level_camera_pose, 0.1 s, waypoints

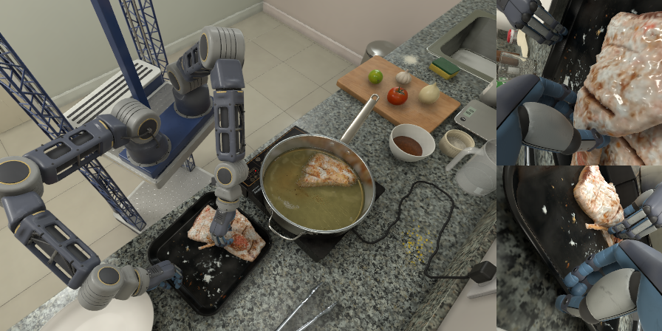R -207 843 165, 22 95 -21, 69 0 72, 9, tips 12 26 105, 18 49 105, 3 47 105, -11 43 102. L -58 831 294, 27 95 -16, 57 -3 82, 28, tips 17 -22 107, 19 -66 108, 3 -58 107, -10 -43 100. Camera 1898, 1 83 55, 100 -1 0
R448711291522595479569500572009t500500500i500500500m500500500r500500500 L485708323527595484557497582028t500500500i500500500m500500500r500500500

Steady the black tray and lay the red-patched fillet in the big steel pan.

R448711291522595479569500572000t500505499i500500499m500498500 L486703323527595484557497582010t501487497i499512499m500510497r500501500
